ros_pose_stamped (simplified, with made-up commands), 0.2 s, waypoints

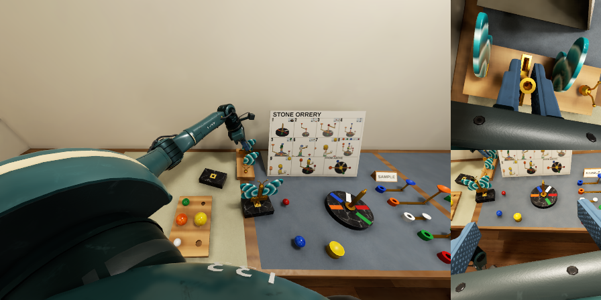R 299 -389 503, 57 65 -51, 77 -63 6, 110. L 613 341 95, 29 -39 -87, -79 -61 1, 13. Base. Head 39 39. Camera 96 54 546, 60 49 -63, 63 -77 0
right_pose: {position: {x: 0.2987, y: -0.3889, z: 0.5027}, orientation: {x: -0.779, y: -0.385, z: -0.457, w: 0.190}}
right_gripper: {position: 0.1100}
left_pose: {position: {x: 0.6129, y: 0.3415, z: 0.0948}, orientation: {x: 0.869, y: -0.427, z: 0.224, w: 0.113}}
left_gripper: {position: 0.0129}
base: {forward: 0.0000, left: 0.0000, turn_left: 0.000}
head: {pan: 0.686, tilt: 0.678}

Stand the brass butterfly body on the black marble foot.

right_pose: {position: {x: 0.2983, y: -0.3894, z: 0.5028}, orientation: {x: -0.779, y: -0.385, z: -0.457, w: 0.190}}
left_pose: {position: {x: 0.6050, y: 0.3347, z: 0.0948}, orientation: {x: 0.869, y: -0.427, z: 0.224, w: 0.112}}
left_gripper: {position: 0.0000}
base: {forward: -0.0003, left: -0.0002, turn_left: 0.000}
head: {pan: 0.677, tilt: 0.671}
